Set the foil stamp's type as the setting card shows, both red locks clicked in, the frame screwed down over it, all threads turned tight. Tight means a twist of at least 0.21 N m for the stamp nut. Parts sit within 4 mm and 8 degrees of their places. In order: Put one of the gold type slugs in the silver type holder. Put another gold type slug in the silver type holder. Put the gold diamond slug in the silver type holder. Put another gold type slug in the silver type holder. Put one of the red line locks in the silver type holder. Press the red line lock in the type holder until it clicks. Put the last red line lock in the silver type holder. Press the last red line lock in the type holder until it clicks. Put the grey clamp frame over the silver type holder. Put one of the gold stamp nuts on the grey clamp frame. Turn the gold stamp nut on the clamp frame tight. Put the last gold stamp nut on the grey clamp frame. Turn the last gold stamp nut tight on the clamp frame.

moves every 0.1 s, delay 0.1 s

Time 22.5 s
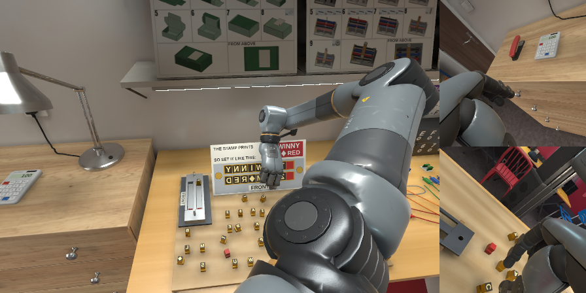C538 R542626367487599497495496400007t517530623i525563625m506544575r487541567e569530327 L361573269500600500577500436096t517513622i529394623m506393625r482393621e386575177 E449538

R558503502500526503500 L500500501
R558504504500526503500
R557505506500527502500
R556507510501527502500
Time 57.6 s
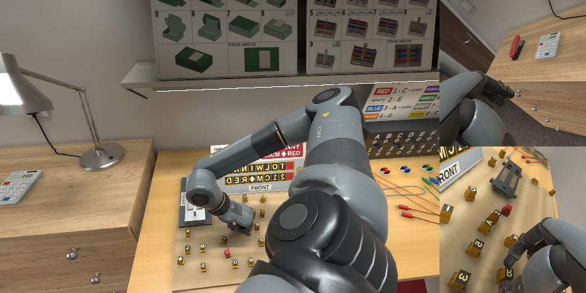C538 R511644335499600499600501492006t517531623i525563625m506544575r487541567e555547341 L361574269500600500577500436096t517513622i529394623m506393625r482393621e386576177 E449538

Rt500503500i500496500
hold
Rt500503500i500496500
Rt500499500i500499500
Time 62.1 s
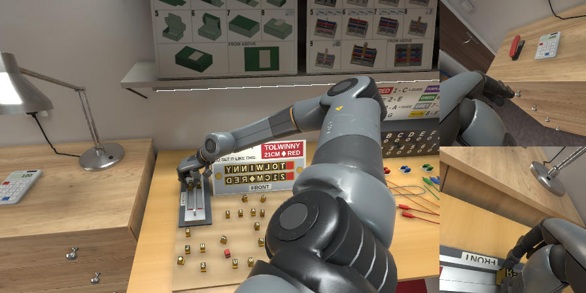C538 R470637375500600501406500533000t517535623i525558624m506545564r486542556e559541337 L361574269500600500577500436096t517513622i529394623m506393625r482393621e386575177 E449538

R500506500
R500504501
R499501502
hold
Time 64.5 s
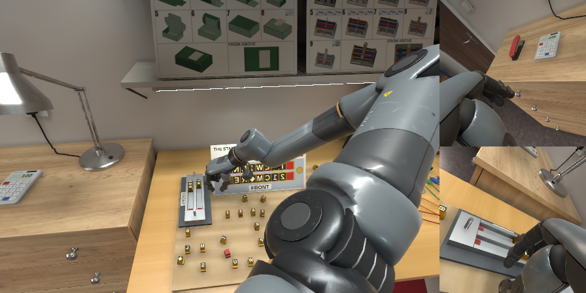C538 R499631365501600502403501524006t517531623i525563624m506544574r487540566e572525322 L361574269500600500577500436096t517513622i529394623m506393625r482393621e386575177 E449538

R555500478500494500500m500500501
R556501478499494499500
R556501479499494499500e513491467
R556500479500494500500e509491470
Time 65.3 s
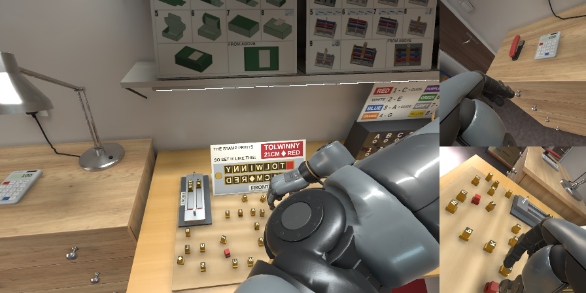C538 R548630345502600501400501508006t517531623i525563624m506544575r487540567e581512296 L361574269500600500577500436096t517513622i529394623m506393625r482393621e386575177 E449538

R555502479500495499500e484486513
R556502479500494499500e483492520
R555502479499494500500e484498526
R555502479499495500500e487505530
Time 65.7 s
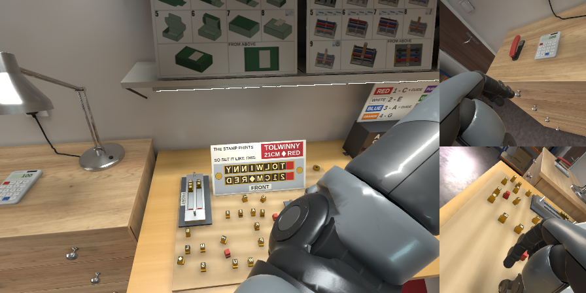C538 R572630335502600502400502499006t517531623i525563624m506544575r487540567e574506300 L361574269500600500577500436096t517513622i529394623m506393625r482393621e386575177 E449538

R555503479500495499500e490512532
R555505479500494499500e494520531
R555506478500494499500e499528530
R555508478500494499500e503535527
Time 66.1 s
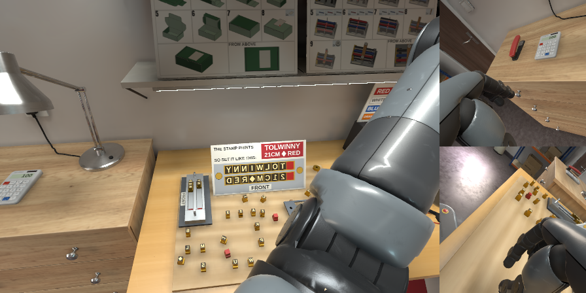C538 R596631325502600501400502490006t517531623i525563624m506544575r487540567e570512314 L361574269500600500577500436096t517513622i529394623m506393625r482393621e386575177 E449538

R548510481499495499500e507538521
R535513486499496499500
R521512492500497499500
R508506496
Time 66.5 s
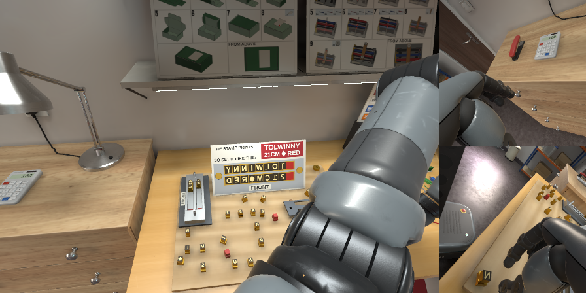C538 R614636318502600500401502483006t517531623i525563624m506544575r487540567e573527323 L361574269500600500577500436096t517513622i529394623m506393625r482393621e386575177 E449538

R501501498
hold
hold
R499504496t500497500i500502500
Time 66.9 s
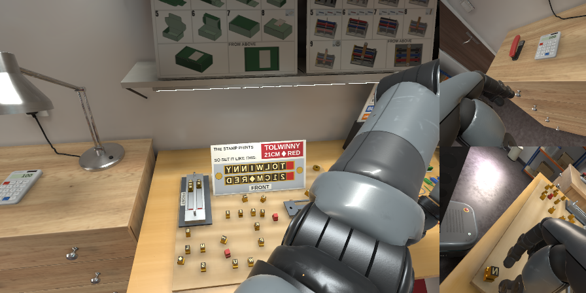C538 R616637317502600501402503482006t517531623i525563624m506544575r487540567e574530323 L361574269500600500577500436096t517513622i529394623m506393625r482393621e386575177 E449538

R499508491
R499510492
R500510496
R500509498
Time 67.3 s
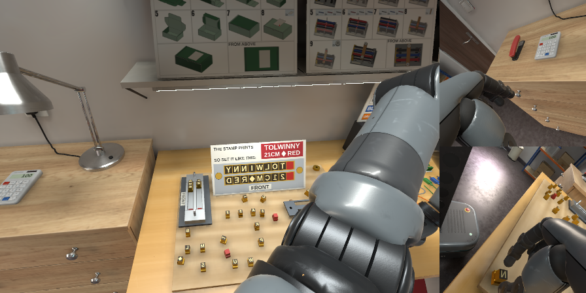C538 R615640315502600501402502482010t517528623i525565624m506544575r487540567e574531324 L361574269500600500577500436096t517513622i529394623m506393625r482393621e386575177 E449538

R500507499
hold
hold
hold
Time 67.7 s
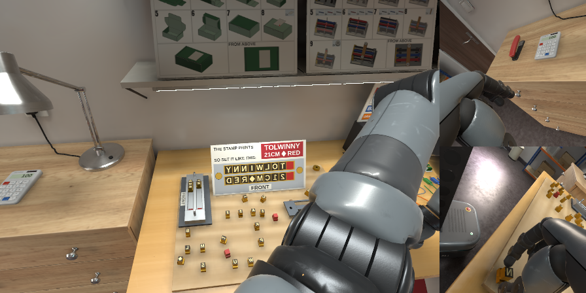C538 R615643314502600501402502482010t517528623i525565624m506544575r487540567e575534324 L361574269500600500577500436096t517513622i529394623m506393625r482393621e386575177 E449538

hold
Rt500502500i500499500
Rt500504500i500497500
hold
Rt500504500i500496500
Ri500496500
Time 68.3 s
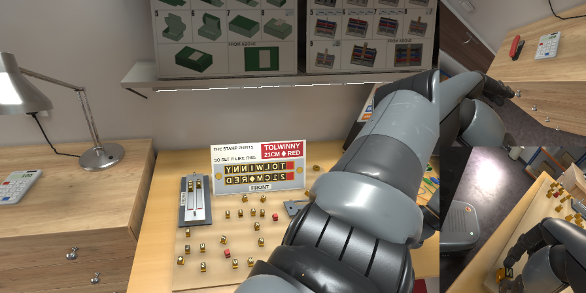C538 R615642314502600501402503482005t517531623i525562625m506544575r487540567e575533324 L361574269500600500577500436096t517513622i529394623m506393625r482393621e386575177 E449538

Rt500503500i500496500
Rt500503500i500496500
Rt500499500i500499500
Rt500504499i499495498m500500499r500500499
Rt501509497i499490496m500500497r500500497
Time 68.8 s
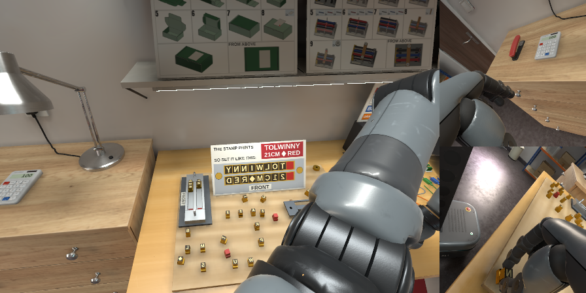C538 R615642314502600501402502482002t517533623i525559625m506544575r487540567e575533324 L361574269500600500577500436096t517513622i529394623m506393625r482393621e386575177 E449538

R500498500t501513496i499489495
R500486500t502512496i499490496m500500497r500500497
R498473501500498500500i499489496m500500497r500500497
R489472504500492500500m500500497r500500497
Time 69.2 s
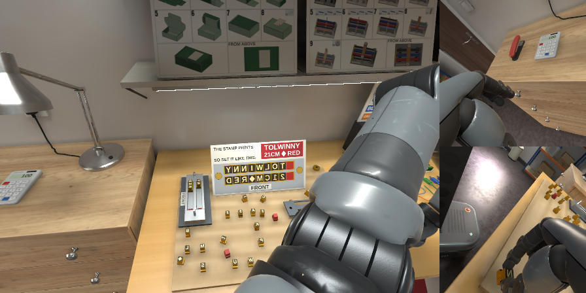C538 R615638314503600501402503482000t516535623i524558624m506544571r487540563e574532323 L361574269500600500577500436096t517513622i529394623m506393625r482393621e385575177 E449538

R478478508500486500500m500500497r500500497
R464484515500479501500
R453488520500473501500m500500497r500501497
R449491522499471500500
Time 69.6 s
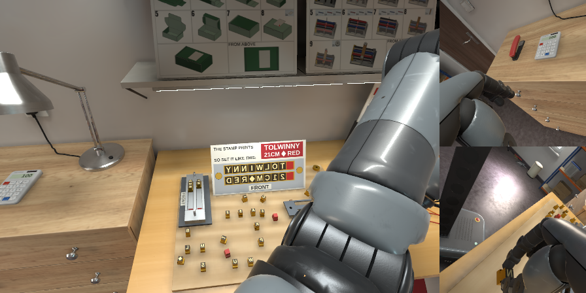C538 R603630319502600501409503458000t516535623i524558624m506544568r487540560e569517320 L361574269500600500577500436096t517513622i529394623m506393625r482393621e386575177 E449538

R448494522499471500500
R447496522500471500500t503511497m500500497r500501498
R447497522500471501500
R448497522499472501500
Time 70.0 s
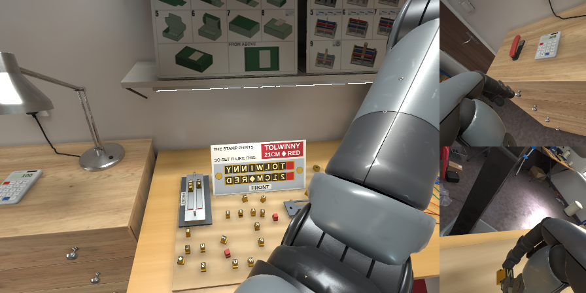C538 R580627330502600502436503423000t516535623i524558624m506544565r487542557e562506316 L361574269500600500577500436096t517513622i529394623m506393625r482393621e386575177 E449538

R448498522499472501500e490498505
R448498523500471500500
R447499522500471501500
R447499522500472501500
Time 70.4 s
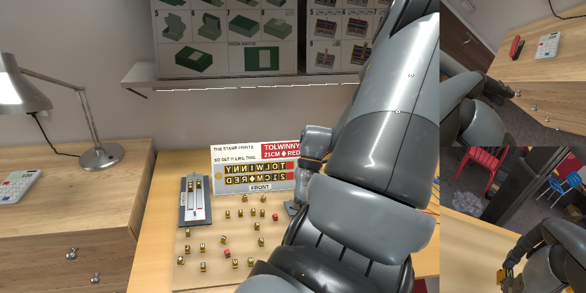C538 R557627340501600502475502403000t516535623i524558624m506544564r487542556e557505318 L361574269500600500577500436096t517513622i529394623m506393625r482393621e386575177 E449538

R448500522500472501500
R447500522500471501500
R447500521499472500500
R452500519500474500500
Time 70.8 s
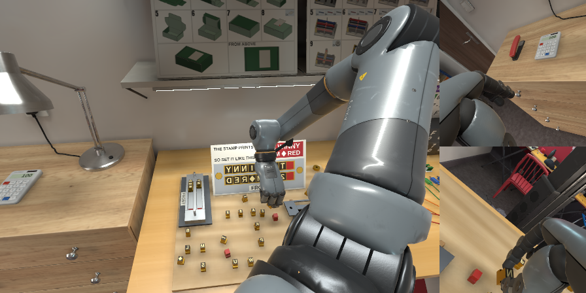C538 R533627349499600501518501402000t516535623i524558624m506544564r487542556e559513325 L361574269500600500577500436096t517513622i529394623m506393625r482393621e386575177 E449538

R458500519501477501500e524582519
R458500520501477501500e506583519
R450501520501474500500e478574523 Le500500501
R445501521501471500500t504511497m500501500r500501500e458553525
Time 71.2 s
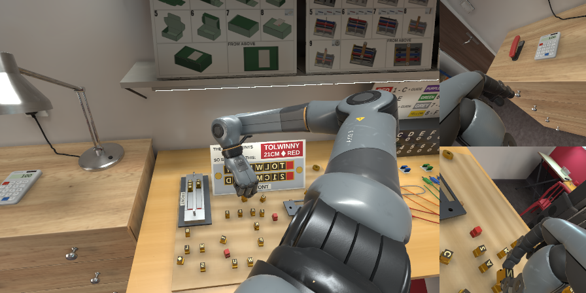C538 R514627357498600499551500414000t516535623i524558624m506544564r487542556e566545334 L361573269500600500577500436096t517513622i529394623m506393625r482393621e385575177 E449538

R442501521501470500500e448529524
R443501521501470500500e442513522
R445501521502470500500e441503518 L500500498
R452502519502473500500e449495512
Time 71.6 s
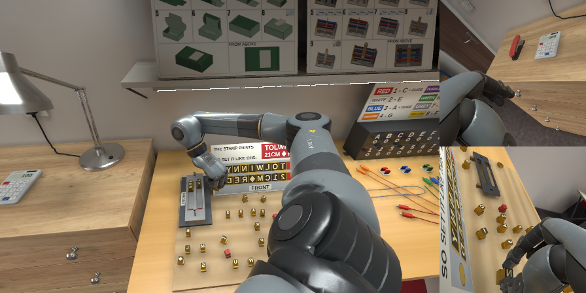C538 R490629367499600498583500444000t517535623i524558624m506545564r486543556e546562343 L362574269500600500577500436096t517513622i529394623m506393625r482393621e386576177 E449538

R465503515501479501500e462493507 L501499500
R478508510501486501500e474494504 L501500501
R491517505501493501500e485497502
R498518501e492500501
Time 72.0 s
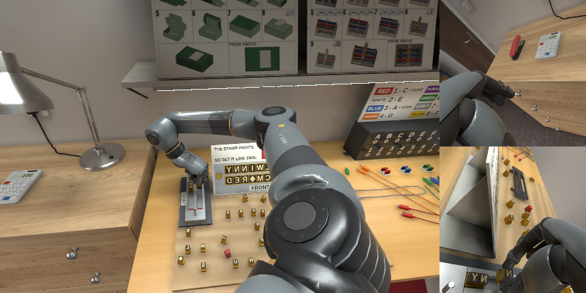C538 R477632372500600499595500468000t517535623i524558624m506545564r486543556e528560347 L362574269500600500577500436096t517513622i529394623m506393625r482393621e386575177 E449538

R501510500
hold
hold
hold
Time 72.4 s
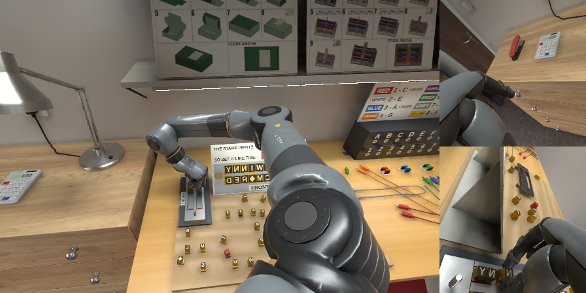C538 R477636372499600499595501469000t517535623i524558624m506545564r486543556e526560347 L362574269500600500577500436096t517513622i529394623m506393625r482393621e386576177 E449538

hold
R500500501
R501501502500501499500
R501504502
R500506501
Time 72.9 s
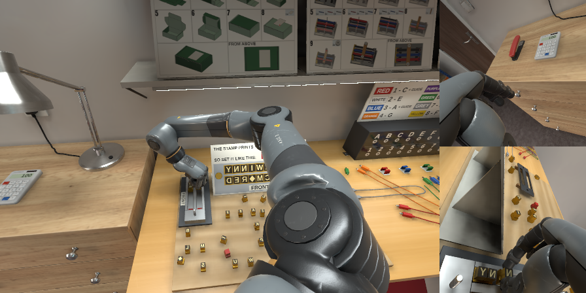C538 R477636373499600500595500468000t517535623i524558624m506545564r486543556e526560347 L362574269500600500577500436096t517513622i529394623m506393625r482393621e386576177 E449538

R499507500
R500506500
R500504501
hold
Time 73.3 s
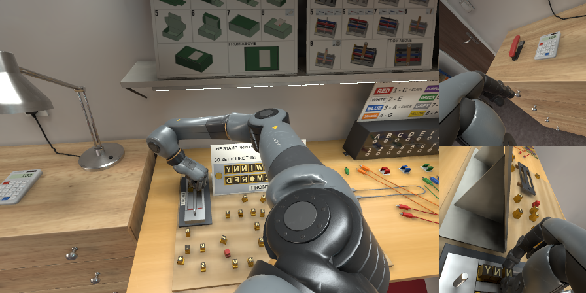C538 R477639373500600499595500468000t517535623i524558624m506545564r486543556e525562347 L362574269500600500577500436096t517513622i529394623m506393625r482393621e386576177 E449538

R500500501
hold
hold
hold
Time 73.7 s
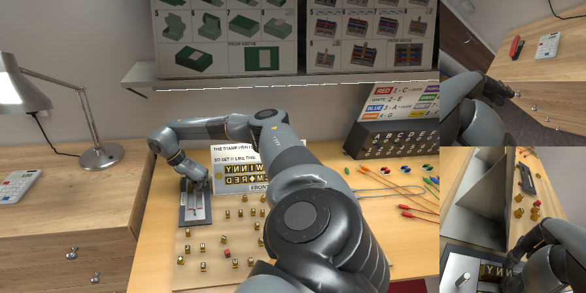C538 R477640374500600499595500468000t517535623i524558624m506545564r486543556e525562347 L362574269500600500577500436096t517513622i529394623m506393625r482393621e386576177 E449538

Rt502506498i500494498
Rt499500500i500499500
Rt500499500i500501500
Rt500498500i500502500
Rt501498500i500502500
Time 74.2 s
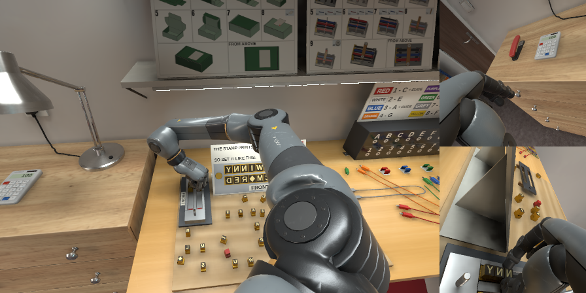C538 R477640374500600500595500468002t516533623i525559625m506545564r486543556e525562347 L362574269500600500577500436096t517513622i529394623m506393625r482393621e386576177 E449538

hold
hold
Ri500501500
R500494500
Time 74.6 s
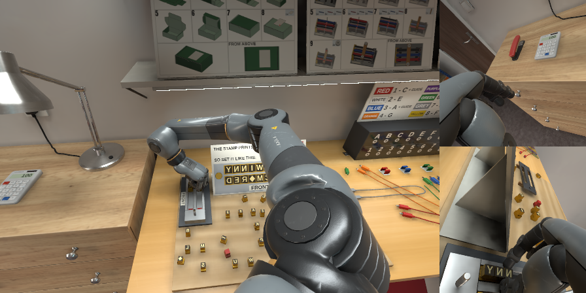C538 R477640374500600500595500468004t517532623i525561625m506545564r486543556e525562347 L362574269500600500577500436096t517513622i529394623m506393625r482393621e386576177 E449538

R499483500t500498500
R506478498500499500500t500499500m500500501r500500501e508482502
R518483495499496500500m500499505r500499505e518478501
R531489491499494500500t500499500i500501500m500500506
